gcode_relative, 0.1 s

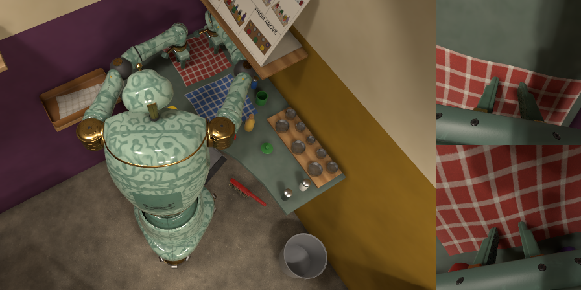R 677 -231 17, 0 0 -100, 87 49 0, 34. L 592 -70 14, -1 0 -100, 87 49 0, 32. Base. Camera -481 -170 1451, 40 -4 -91, -3 -100 3

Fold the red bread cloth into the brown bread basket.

T1 G91 G1 X-0.5 Y-0.8 Z-1.7
T2 G91 G1 X-0.5 Y0.6 Z-1.5
